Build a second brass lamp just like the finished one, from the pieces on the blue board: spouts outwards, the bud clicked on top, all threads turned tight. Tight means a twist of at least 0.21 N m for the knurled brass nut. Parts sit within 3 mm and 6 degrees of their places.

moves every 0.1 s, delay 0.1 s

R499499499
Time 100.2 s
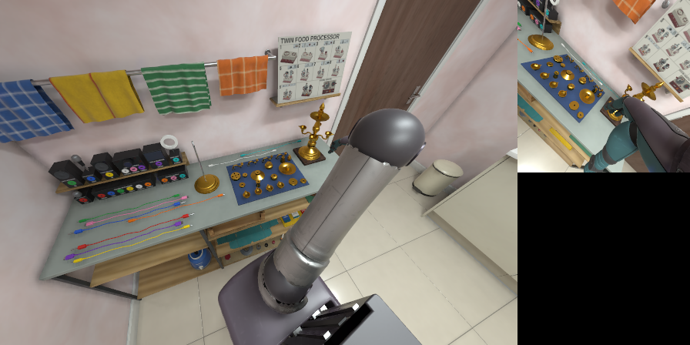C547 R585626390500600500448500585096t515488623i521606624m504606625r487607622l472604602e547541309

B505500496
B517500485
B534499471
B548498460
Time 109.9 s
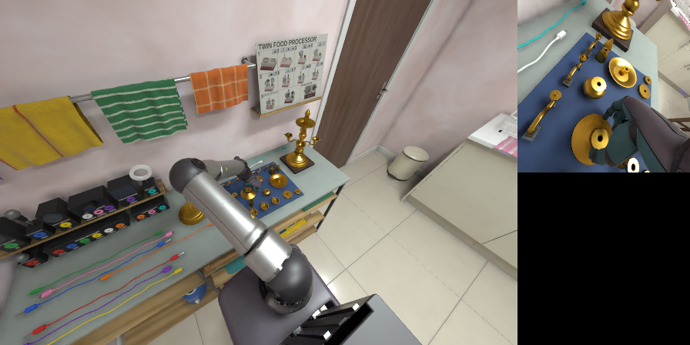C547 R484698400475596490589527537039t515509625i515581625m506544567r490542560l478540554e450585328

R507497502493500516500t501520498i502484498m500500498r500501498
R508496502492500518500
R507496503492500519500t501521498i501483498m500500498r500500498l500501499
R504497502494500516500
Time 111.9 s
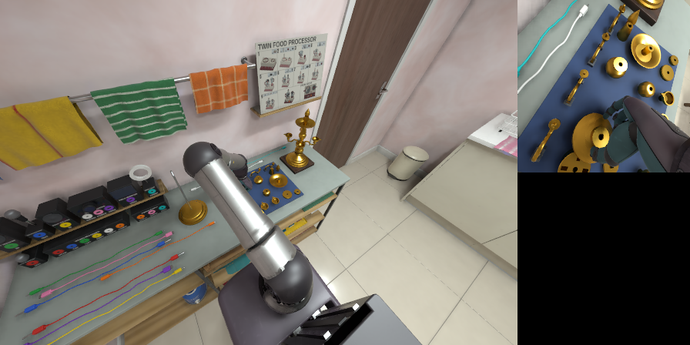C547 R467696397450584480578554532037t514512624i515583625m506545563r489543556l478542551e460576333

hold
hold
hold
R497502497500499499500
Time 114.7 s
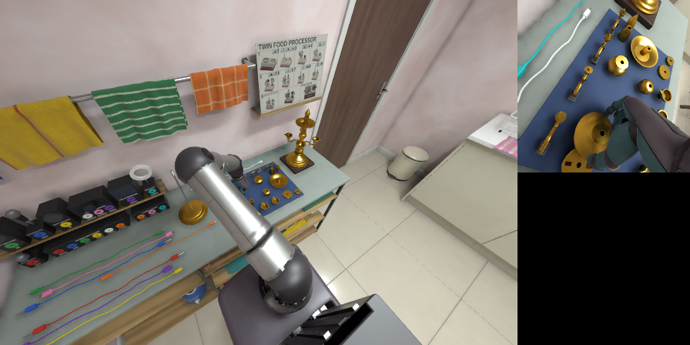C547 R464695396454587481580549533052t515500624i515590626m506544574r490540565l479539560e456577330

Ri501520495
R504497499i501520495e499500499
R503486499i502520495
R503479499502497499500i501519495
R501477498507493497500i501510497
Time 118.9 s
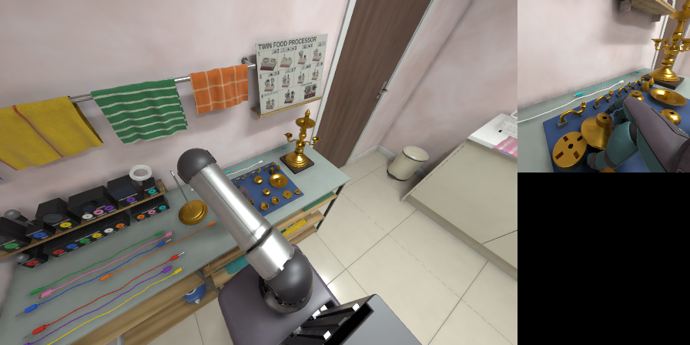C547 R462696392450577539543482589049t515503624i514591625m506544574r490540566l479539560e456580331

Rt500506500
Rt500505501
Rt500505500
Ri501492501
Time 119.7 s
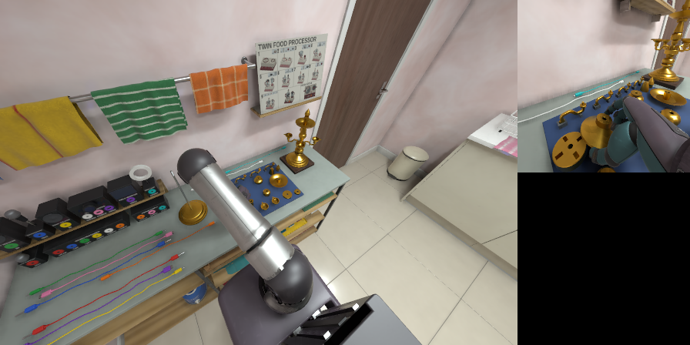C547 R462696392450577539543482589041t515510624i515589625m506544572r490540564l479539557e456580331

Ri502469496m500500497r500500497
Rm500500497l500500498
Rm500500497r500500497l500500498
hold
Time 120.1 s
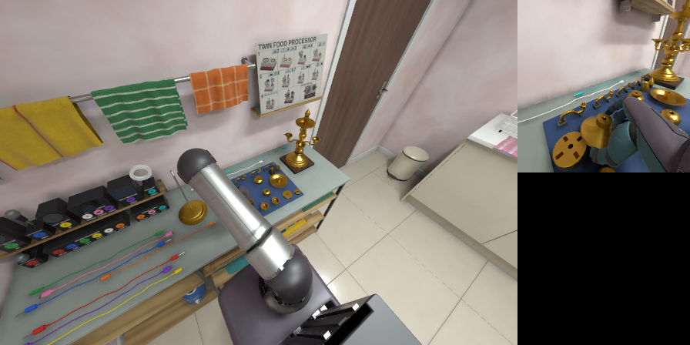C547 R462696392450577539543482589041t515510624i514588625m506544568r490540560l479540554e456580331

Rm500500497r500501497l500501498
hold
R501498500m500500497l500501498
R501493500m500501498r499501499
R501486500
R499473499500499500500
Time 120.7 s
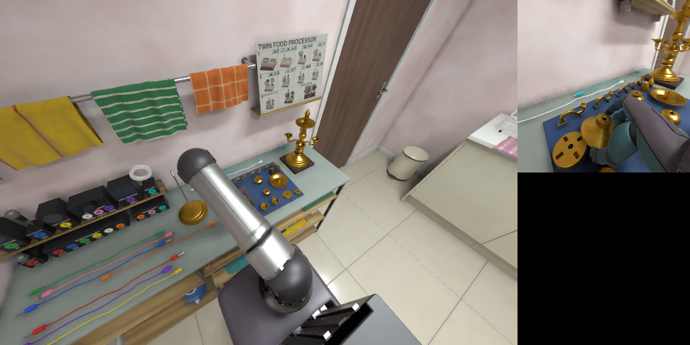C547 R462696391450577539543482589041t514510625i514588625m506544564r490541557l478541552e456580331

R496460498500498499500r500501499l500501499
R488447494501493498500e512452470
R480440490503488496500
R472436486504484496500
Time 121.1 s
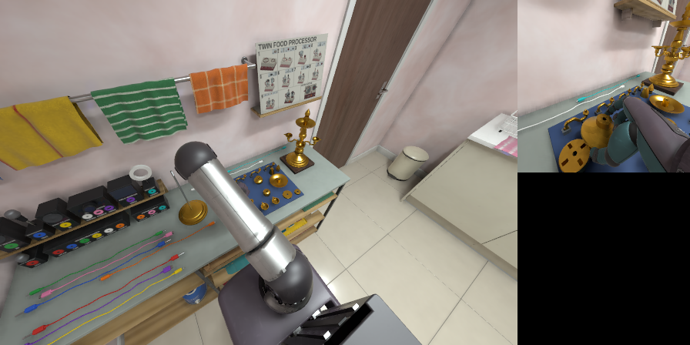C547 R461686391450578538541482590041t514510625i514588625m506545563r490542556l478542551e459570326

R468435485505482495500
R466435484505481495500
R466435484505480495500
R465434484506480495500
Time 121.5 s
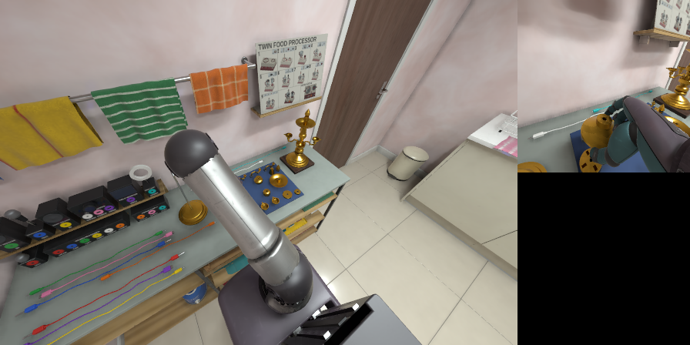C547 R451667387448579532523477594041t514510625i514588625m506545563r490542556l478542551e465553313

R466434484506480496500
R466434484507480496500
R466434484507480496500
R465434483507480497500
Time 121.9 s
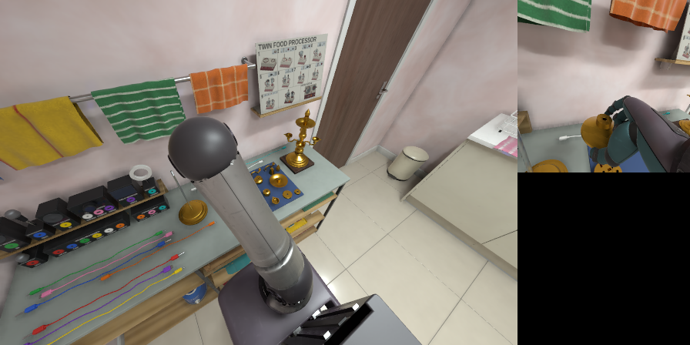C547 R440648382446580526502470596041t514510625i514588625m506545563r490542556l478542551e478539301

R466435484507480497500
R467437484507480498500
R469440485507481499500
R475453488506485499500
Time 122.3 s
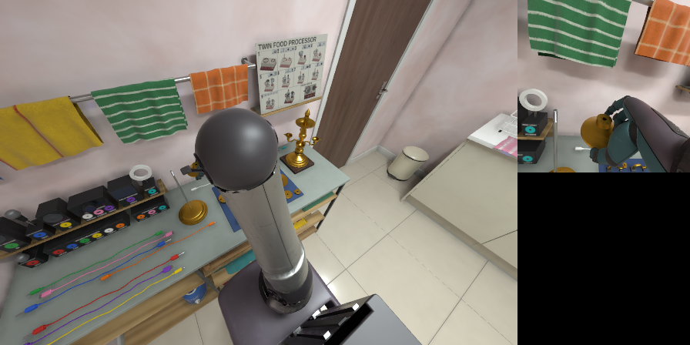C547 R429628376444580520481464591041t514510625i514588625m506545563r490542556l478542551e492532291

R482468491505488500500
R490483494
hold
hold
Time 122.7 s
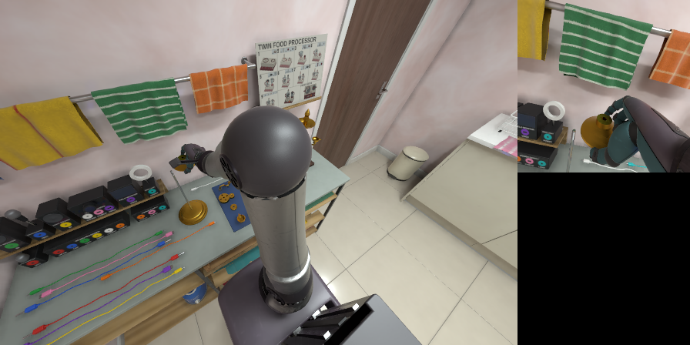C547 R422617373442580516467460586041t514510625i514588625m506545563r490542556l478542551e499530288

hold
hold
R501498499
R500498499
R495498495
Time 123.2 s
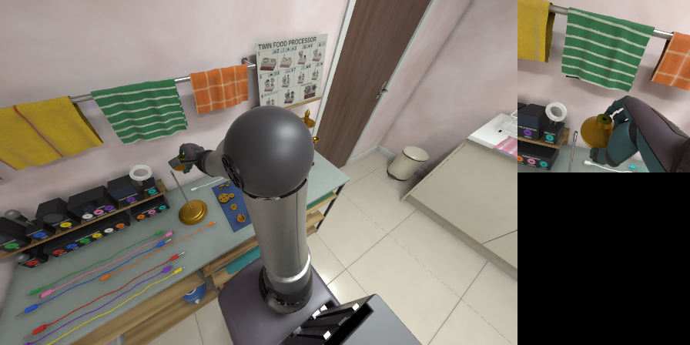C547 R421616373442580515467459585041t514510625i514588625m506545563r490542556l478542551e500530288

R489497490500500499500t504530494r500501500
R483497486
R480497483499500499500
R478497482499500499500
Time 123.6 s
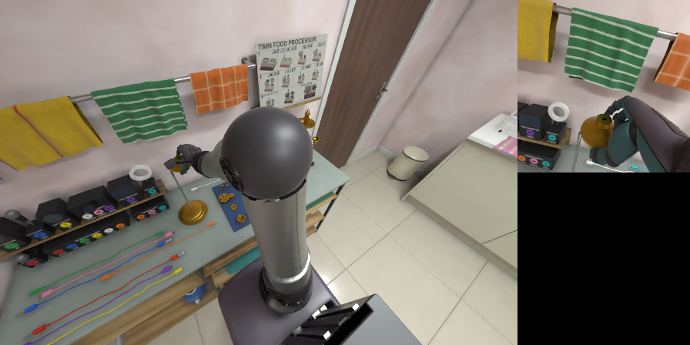C547 R418616371442580515466460585042t515510624i514588625m506545563r490543556l478542551e499530287

R479498483499500499500
R484501487499500499500
R490505491e488502496
hold
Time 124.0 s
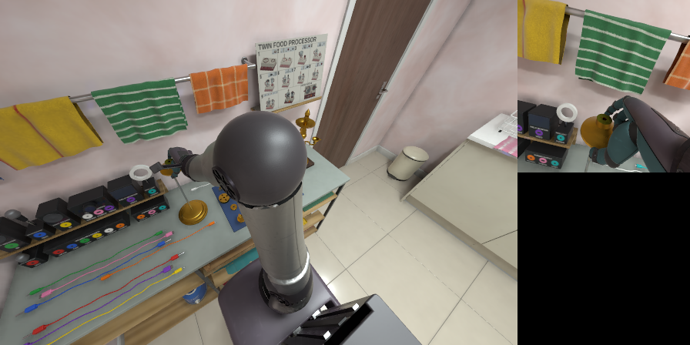C547 R412616366443581514466461586042t515510624i514588625m506545563r490543556l478542551e497530285

hold
hold
hold
hold
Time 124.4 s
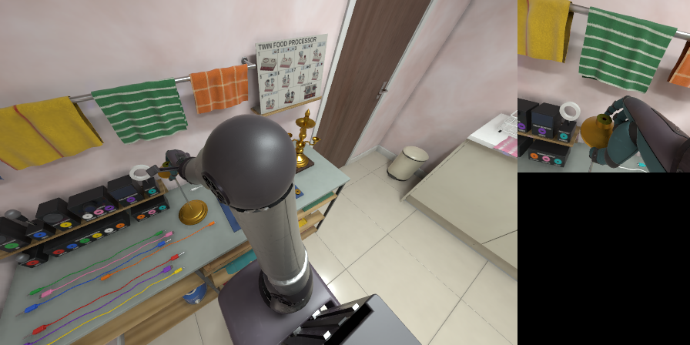C547 R410618365444581514466462586042t515510624i514588625m506545563r490543556l478542551e495530285

R502499500
hold
R502502500
R502504500
R502506499
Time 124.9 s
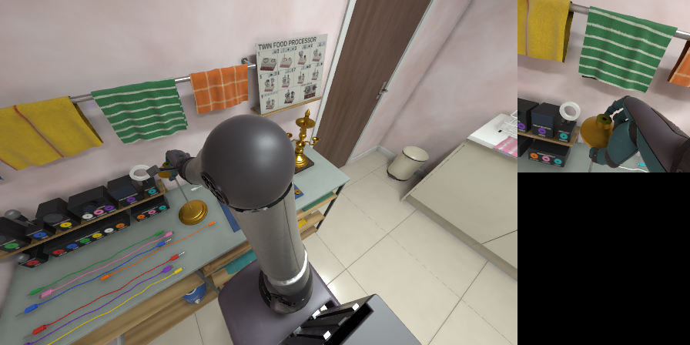C547 R410618365444581514466462586042t515510624i514588625m506545563r490543556l478542551e494530285

R502506499
R503504499
hold
Rt501530495
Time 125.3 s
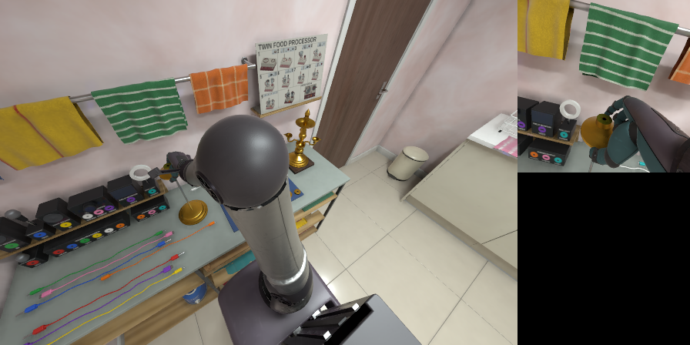C547 R410620365444581514466462586042t515510624i514588625m506545563r490543556l478542551e493531285

hold
hold
R502511500
R502524500
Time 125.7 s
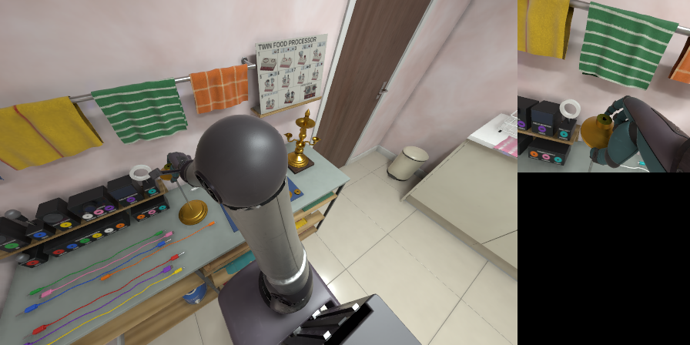C547 R410621365444581514466462586042t514510624i514588625m506545563r490543556l478542551e493531286

R502542500
R501555499
R502563499
R502567499
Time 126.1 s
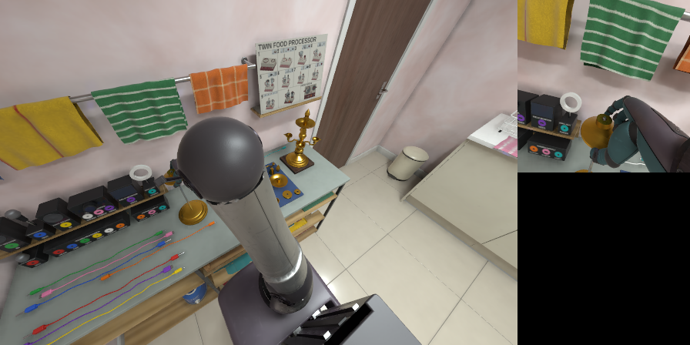C547 R410631365444581514466462586042t514510624i514588625m506545563r490543556l478542551e484534290

R503568499t504531495e443539528
R503568499e443545528
R502568499e446550528
R502568499e450554528
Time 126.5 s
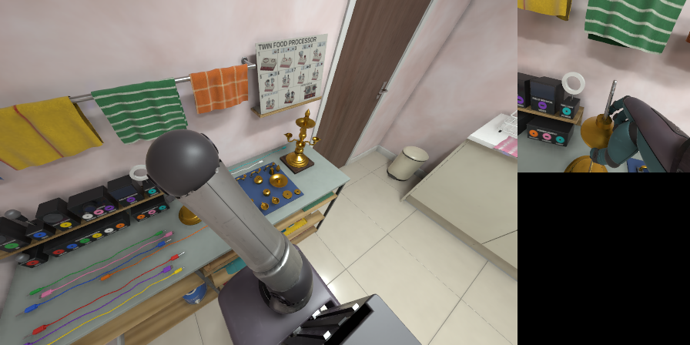C547 R410652365444581514466462586042t514509624i514588625m506545563r490543556l478542551e467545298

R502569499e453558527
R502568499e458560526
R503564499e464559523
R503557499
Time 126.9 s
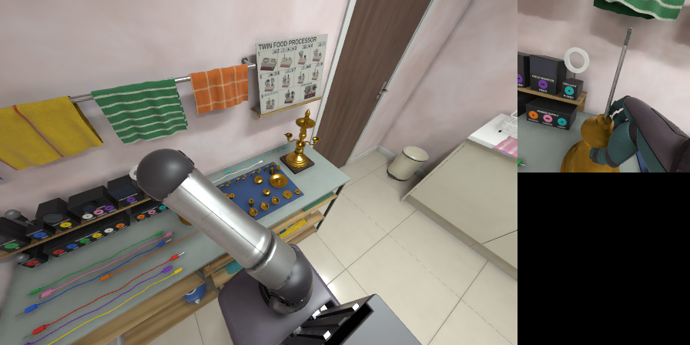C547 R410674365444581514465462586042t514509624i514588625m506545563r490543556l478542551e452561306

R503544499
R502530499
R502517499
hold
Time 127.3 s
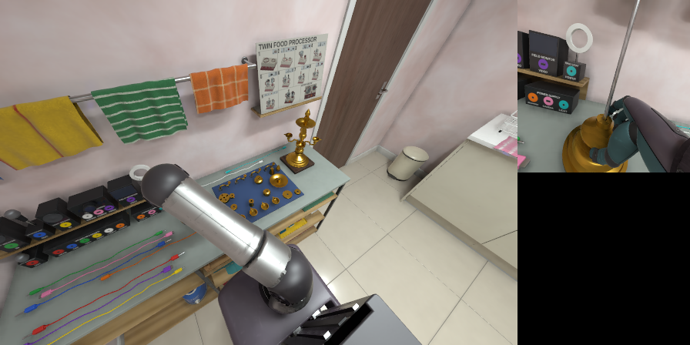C547 R411689364443581514466462586042t514510624i514588625m506545563r490543556l478542551e445576311

hold
hold
hold
hold
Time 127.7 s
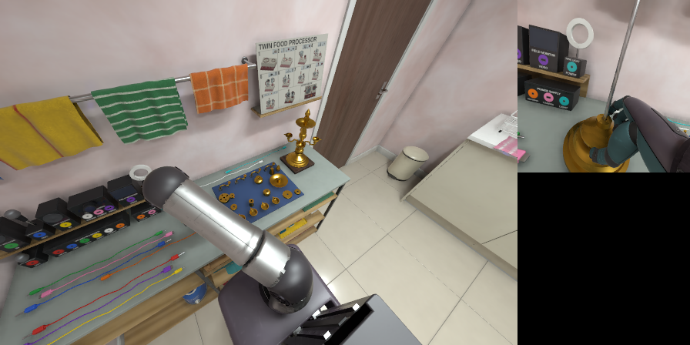C547 R411692364444581514466462586042t515510624i514588625m506545563r490543556l478542551e444578312

R502500500t501516499i501485500
Rt499500500i500499500
R501501500t500498500i500502500
Rt500496500i500504500
R501500499t500490500i500508500m500499503r500499502l500499501
Rt501492500i501505500m500500506r500500504l501497503
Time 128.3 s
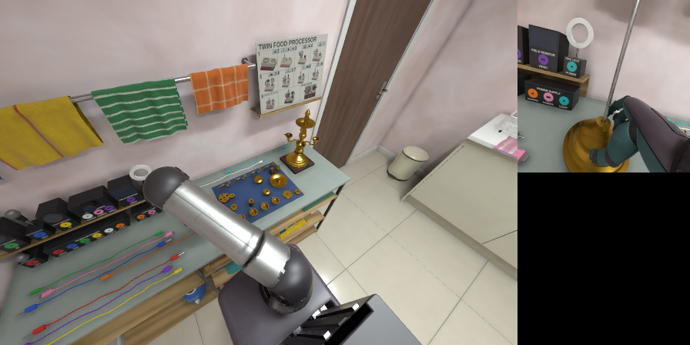C547 R410692365443581514466462586045t514508624i514590625m506545563r490543556l478542551e444578312

Ri501501500m500500506r500499504l500499504
Ri501498500m500500506r500498507l500499503
R503499500m500499505r500498505l501499506
R508499502t500501500m500499504r500499504
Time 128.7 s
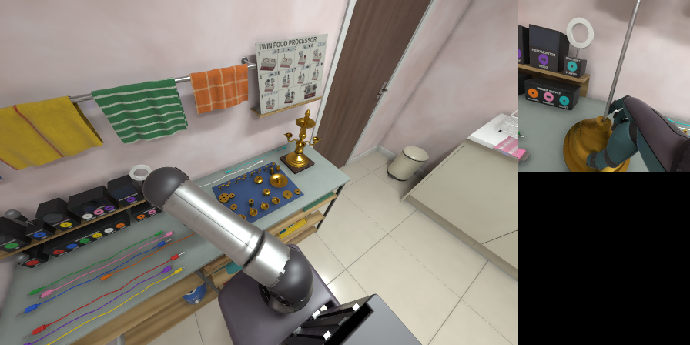C547 R410692365443581514466461586054t515500625i515594625m506544570r490541561l478540554e444579312

R514499505r500500502
R519497507
R522494509m500500501r500500501
R529488511500501500500
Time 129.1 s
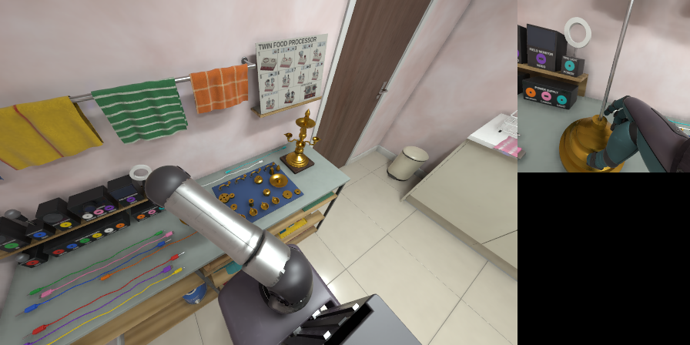C547 R413692366444581514466461586053t515501625i515593625m506543574r490540565l479539559e445579314

R537483513499502499500e514485509
R550485514499507497500e514484508
R561491512497511495500e513487508
R569497511497515493500
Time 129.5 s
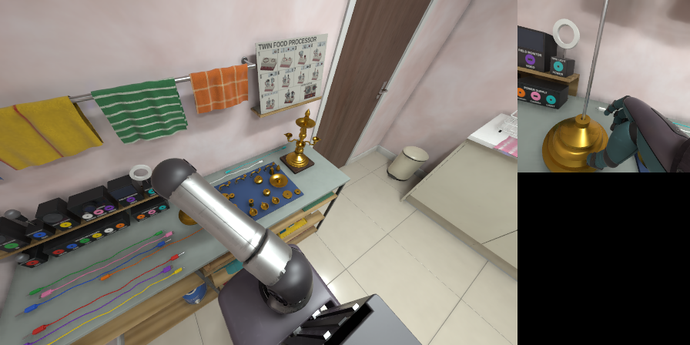C547 R423688369445582515467462587052t515501625i515593625m506543574r490540566l479539559e448575317

R572500509496517492500
R574500510495518492500
R574498510495519492500
R574494511494519493500e518487510
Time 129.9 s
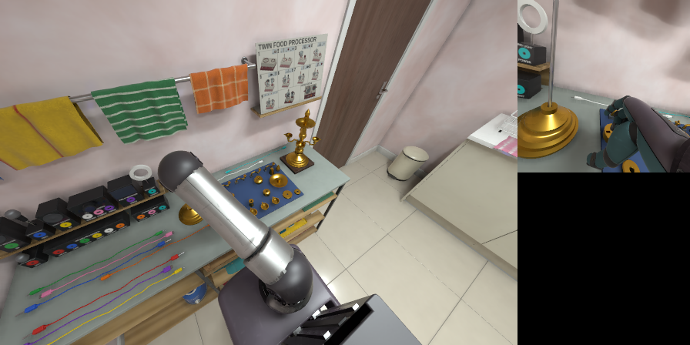C547 R444688373454587520479468592052t515501625i515593625m506543574r490540566l479539559e452572320

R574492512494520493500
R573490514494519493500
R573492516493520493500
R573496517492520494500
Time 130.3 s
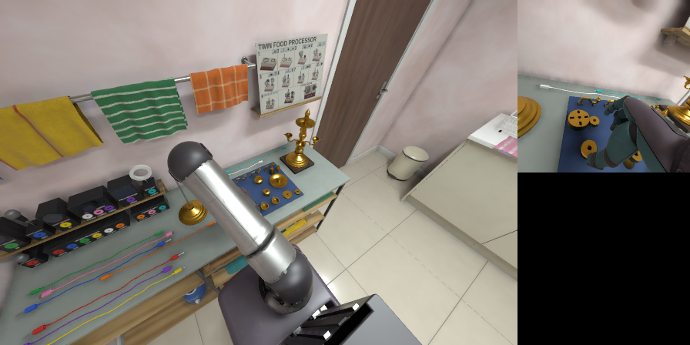C547 R467686377465591523496474597052t515501625i515593625m506543574r490540566l479539559e458568324

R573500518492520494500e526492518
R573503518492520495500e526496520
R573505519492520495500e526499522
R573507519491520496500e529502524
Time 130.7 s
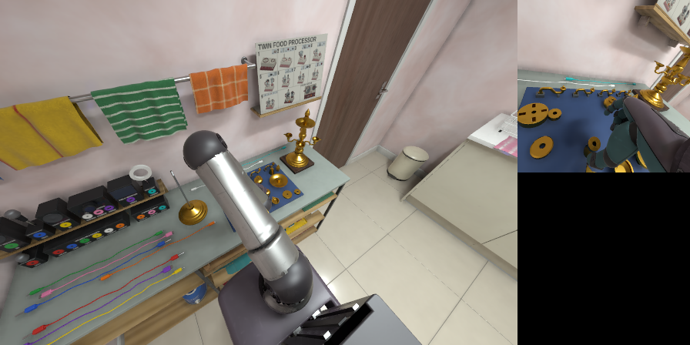C547 R489686383476595521515482597052t515501625i515593625m506543574r490540566l479539559e466564329

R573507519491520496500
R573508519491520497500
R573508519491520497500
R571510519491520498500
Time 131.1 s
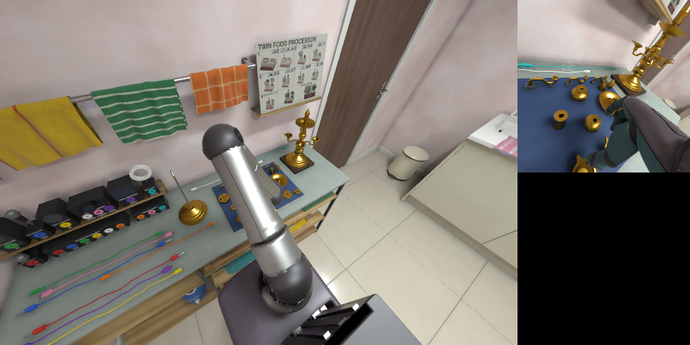C547 R511689389483597517535490593052t515501625i515593625m506543574r490540566l479539559e476565337

R567511518491519498500
R553514514493515499500
R538515509495510499500
R522512505497506499500
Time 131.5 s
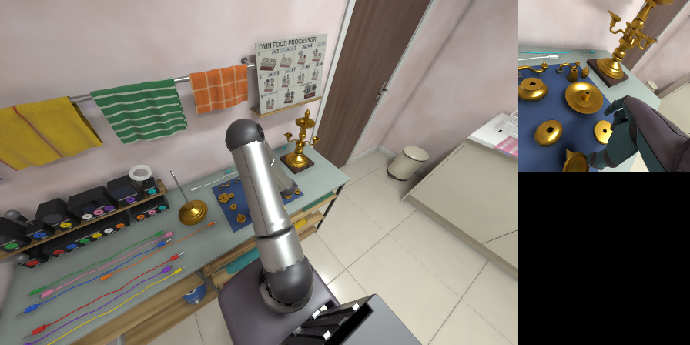C547 R532692395488599510553498585052t515501625i515593625m506543574r490540566l479539559e488566344

hold
hold
hold
hold
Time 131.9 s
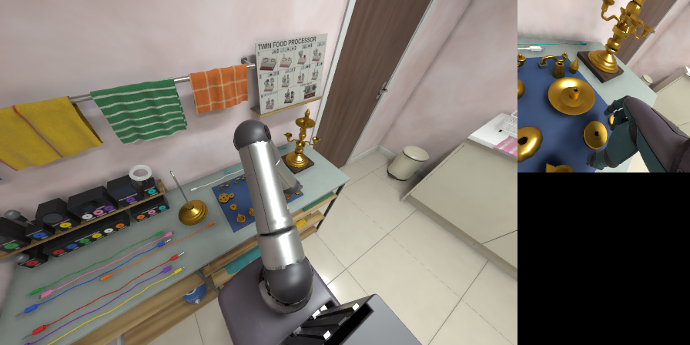C547 R537695396489599508557500582052t515501625i515593625m506543574r490540566l479539559e492568347

R500500499
R500501499t500504500i500495500
R499505498
R499509498t500504500i500495500
R499514498t500504500i500495500
